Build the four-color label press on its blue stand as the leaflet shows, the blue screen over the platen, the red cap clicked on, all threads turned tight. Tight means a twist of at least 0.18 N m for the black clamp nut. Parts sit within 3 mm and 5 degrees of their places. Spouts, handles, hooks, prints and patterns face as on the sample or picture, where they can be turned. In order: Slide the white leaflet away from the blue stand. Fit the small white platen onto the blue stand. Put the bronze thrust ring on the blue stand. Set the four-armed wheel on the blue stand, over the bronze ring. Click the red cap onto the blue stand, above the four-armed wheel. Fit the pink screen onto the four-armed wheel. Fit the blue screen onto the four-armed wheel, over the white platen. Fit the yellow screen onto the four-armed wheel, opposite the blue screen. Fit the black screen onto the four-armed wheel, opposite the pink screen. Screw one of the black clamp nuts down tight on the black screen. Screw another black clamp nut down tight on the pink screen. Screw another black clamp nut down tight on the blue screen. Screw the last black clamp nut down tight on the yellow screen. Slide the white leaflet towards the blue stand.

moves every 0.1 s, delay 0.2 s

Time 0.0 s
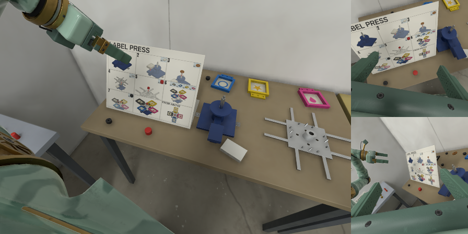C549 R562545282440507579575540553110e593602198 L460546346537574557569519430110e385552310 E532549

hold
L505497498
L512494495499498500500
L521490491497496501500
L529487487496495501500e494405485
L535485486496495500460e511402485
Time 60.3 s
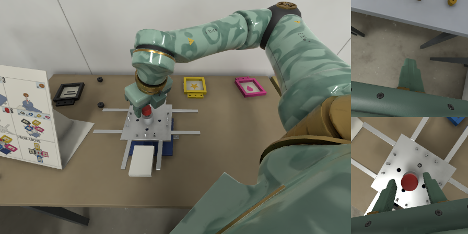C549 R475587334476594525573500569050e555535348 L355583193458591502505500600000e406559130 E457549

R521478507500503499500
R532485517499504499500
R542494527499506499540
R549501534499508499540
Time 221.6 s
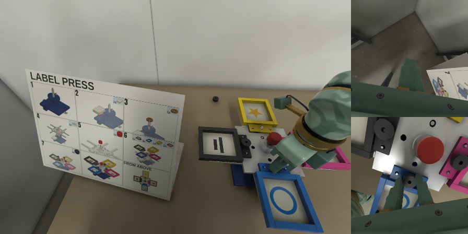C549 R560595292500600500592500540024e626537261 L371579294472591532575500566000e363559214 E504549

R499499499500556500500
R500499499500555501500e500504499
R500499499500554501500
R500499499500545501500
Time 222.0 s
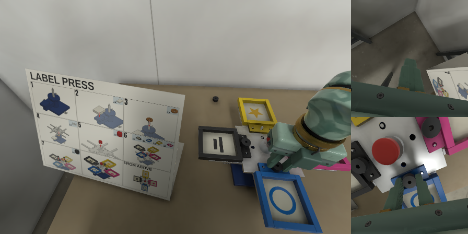C549 R560595292500600500591500459024e626541262 L371579294472591532575500566000e363559214 E504549

R500499499500534501500
R499499499500529501500
R499499499500528501500
R499499500500527501500
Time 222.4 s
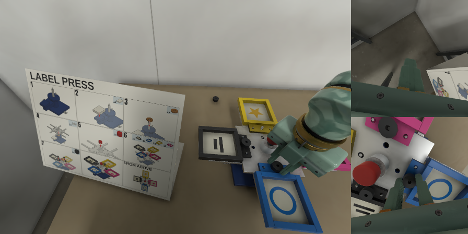C549 R560595292500600500550500413024e626542261 L371579294472591532575500566000e363559214 E504549

R500499500500527501500
R500499500500528500500
R500499500501528500500
R500499500501528500500
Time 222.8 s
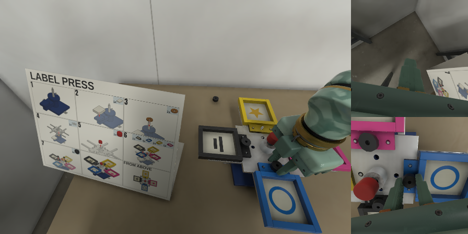C549 R560595292500600500511500401024e626545262 L371579294472591532575500566000e363559214 E504549

R500498500500528500500
R500498500500527500500
R500499500501527500500
R500499500501525500500e502500498
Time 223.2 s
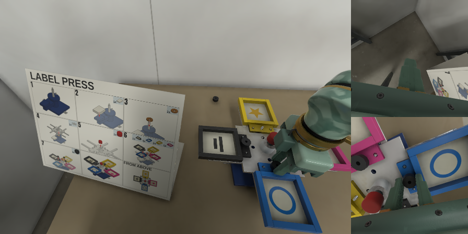C549 R560595292500600499469499405024e625547262 L371579294472591532575500566000e363559214 E504549

R500499500500520501500
R500499500500512500500
hold
hold
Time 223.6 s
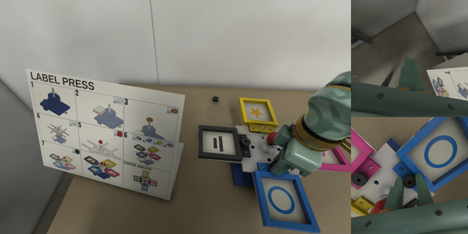C549 R560595292499600500440499420024e625548261 L371579294472591532575500566000e363559214 E504549

R500499500501492500512
R500498500501481500500
R500498500500465500500
R500500499500453500500
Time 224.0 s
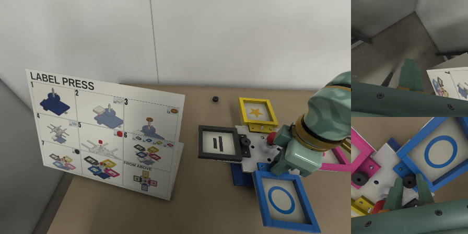C549 R560595292500600500446500416035e625548262 L371579294472591532575500566000e363559214 E504549

R500500499500452500500
R501500499500457499500
R500500500500466500500
R500500500500476500500
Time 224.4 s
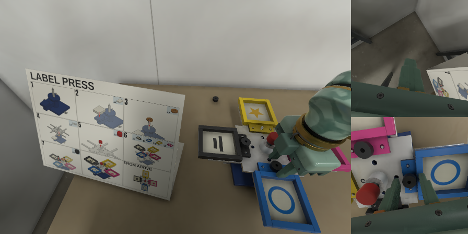C549 R560595292500600500508500400035e626545261 L371579294472591532575500566000e363559214 E504549

R500500500500488500500
hold
hold
hold
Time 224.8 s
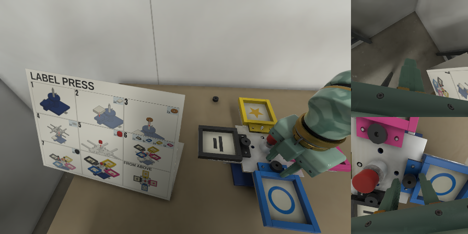C549 R560595292500600500537500407035e626544262 L371579294472591532575500566000e363559214 E504549

R500499500500508500465
R500499500500517500500
R500500499500523500500
R501500499500527500500
R501500499500528500500
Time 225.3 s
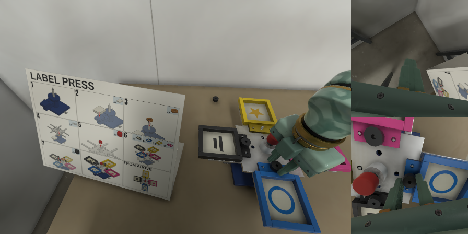C549 R560595292499600500525500403024e626544262 L371579294472591532575500566000e363559214 E504549

R500500499500527500500
R500500500500521500500
R500500500500514500500
R500500500500499500500
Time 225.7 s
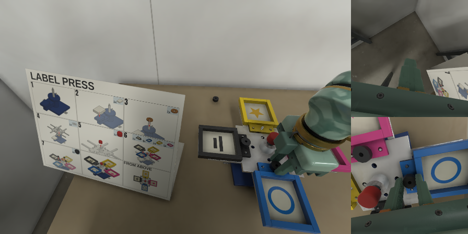C549 R560595292500600500486500401023e626546261 L371579294472591532575500566000e363559214 E504549

hold
hold
hold
hold
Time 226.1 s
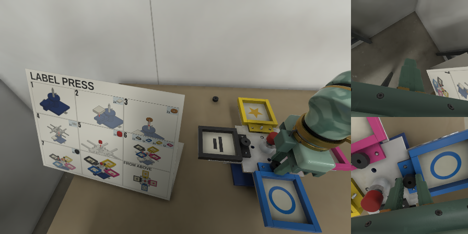C549 R560595292500600500480500402023e625547261 L371579294472591532575500566000e363559214 E504549

R500500500500500500500
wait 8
R500500500500500500513
hold
hold
hold
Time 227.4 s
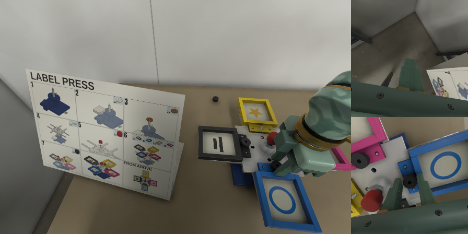C549 R561595292500600500480500402036e626547261 L371579294472591532575500566000e363559214 E504549

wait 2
R500491499500499500500
R499481500500498500500
R498469505500495499500
R497461512500491498510
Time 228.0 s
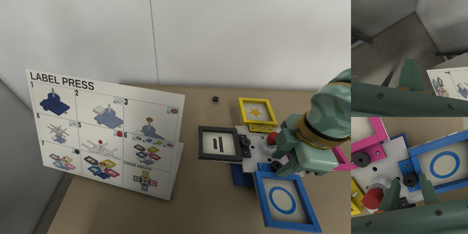C549 R560592292500600500481500402036e626546261 L371579294472591532575500566000e363559214 E504549

R495462525500483496500
R493469538500474493500
R491481549501466491500
R489492557503460490500
